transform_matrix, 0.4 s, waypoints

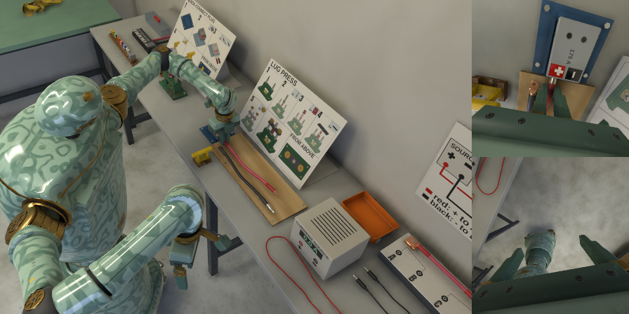R 459 -249 277, 0 0 -100, 0 -100 0, 110. L 428 411 17, 2 -2 -100, 75 66 1, 12. Base. Camera 607 -682 1112, -8 68 -73, 99 15 3
right matrix: 1.000 0.000 -0.003 0.459 0.000 -1.000 0.002 -0.249 -0.003 -0.002 -1.000 0.277; gripper: 0.110
left matrix: -0.657 0.753 0.021 0.428 0.753 0.658 -0.016 0.411 -0.026 0.005 -1.000 0.017; gripper: 0.012
base: 0.000 0.000 0.000

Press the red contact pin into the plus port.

right matrix: 1.000 0.000 -0.001 0.457 0.000 -1.000 0.000 -0.247 -0.001 0.000 -1.000 0.278
left matrix: -0.659 0.752 0.009 0.415 0.752 0.659 -0.005 0.426 -0.010 0.004 -1.000 0.016; gripper: 0.000
base: 0.000 0.000 0.001
